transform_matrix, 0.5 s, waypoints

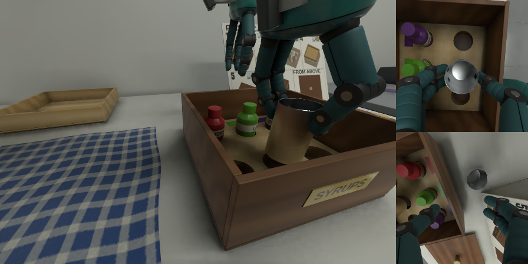R 561 -93 956, 0 0 -100, 100 1 0, 73, tips 0 -46 146, 12 45 147, -12 45 146. L 361 -125 919, 8 -30 -95, -97 -26 0, 42, tips 0 30 145, 12 -30 147, -12 -29 146. Base. Head 0 30. Camera 193 0 987, 87 0 -50, 0 -100 0
right matrix: -0.006 1.000 0.004 0.561 1.000 0.006 -0.005 -0.093 -0.005 0.004 -1.000 0.956; gripper: 0.073; thumb: 0.000 -0.046 0.146; index: 0.012 0.045 0.147; middle: -0.012 0.045 0.146
left matrix: 0.245 -0.966 0.084 0.361 -0.917 -0.259 -0.304 -0.125 0.315 -0.002 -0.949 0.919; gripper: 0.042; thumb: 0.000 0.030 0.145; index: 0.012 -0.030 0.147; middle: -0.012 -0.029 0.146
base: 0.000 0.000 0.000
head: 0.000 0.523

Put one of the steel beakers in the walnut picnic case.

right matrix: -0.006 1.000 0.004 0.560 1.000 0.006 -0.005 -0.093 -0.005 0.004 -1.000 0.956; gripper: 0.074
left matrix: 0.242 -0.966 0.092 0.360 -0.913 -0.259 -0.315 -0.126 0.328 -0.008 -0.945 0.906; gripper: 0.027; thumb: 0.000 0.019 0.143; index: 0.012 -0.022 0.145; middle: -0.012 -0.020 0.144
